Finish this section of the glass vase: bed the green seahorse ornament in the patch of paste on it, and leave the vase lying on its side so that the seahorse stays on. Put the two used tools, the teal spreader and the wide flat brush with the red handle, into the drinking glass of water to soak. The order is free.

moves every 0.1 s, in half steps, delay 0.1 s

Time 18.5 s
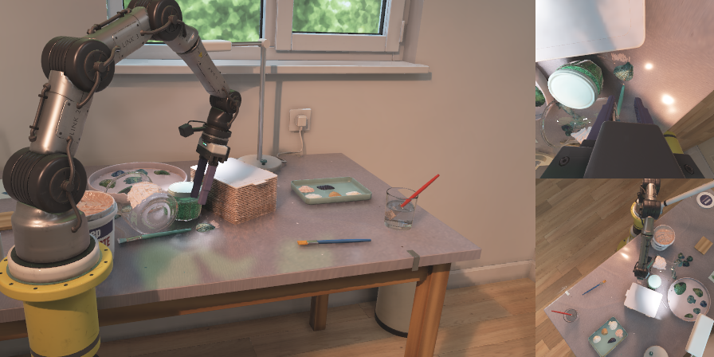C520 R466611519475596486550500414035e453506479

R487528495499506503500
R495516498
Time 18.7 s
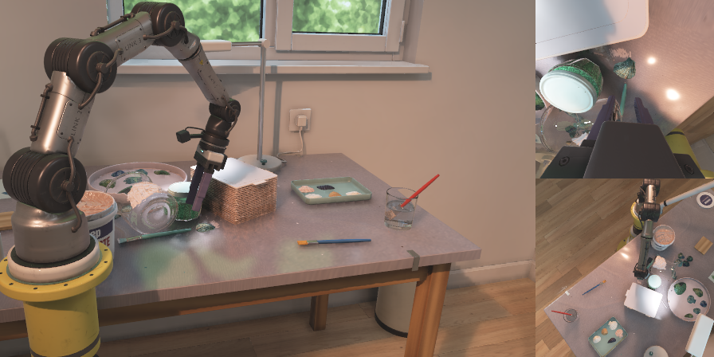C520 R462615518470594485545500411035e453509480

R497508499
hold
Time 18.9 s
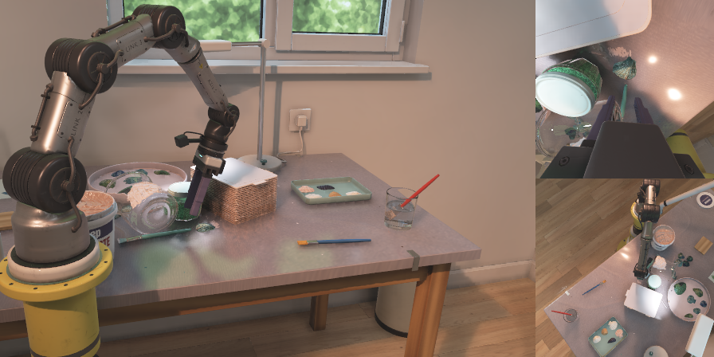C520 R461618518470594485543500410035e454509481

hold
hold
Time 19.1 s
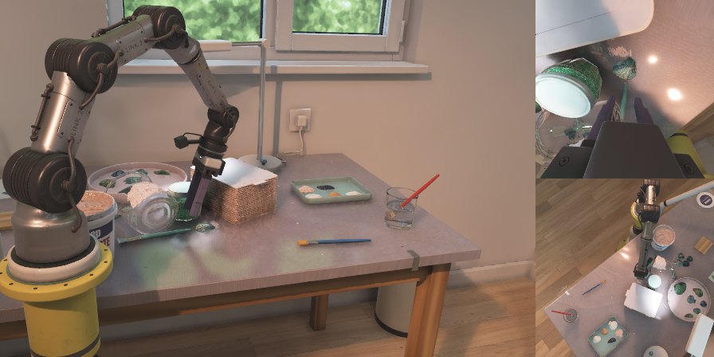C520 R461618518470594485543500410035e454510481

R496516495
R490534491
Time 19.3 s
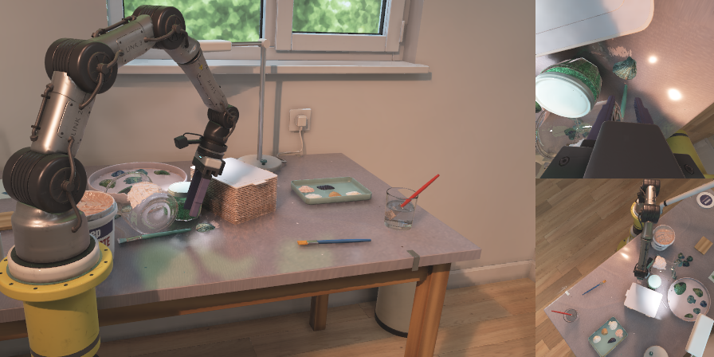C520 R461619518470594485543500410035e453510481

R486544489
R485544491
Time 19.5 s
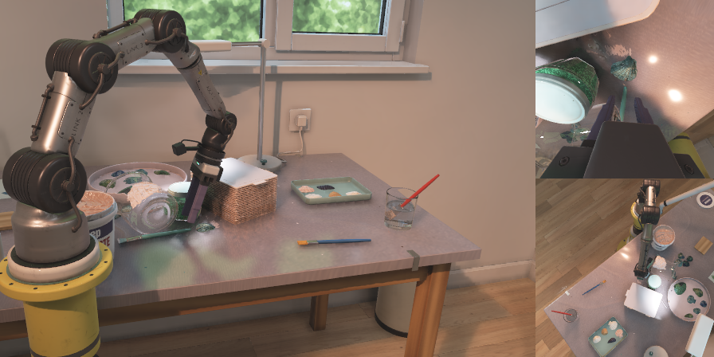C520 R460623516470594485543500410035e454511481

R489534494
R495522498
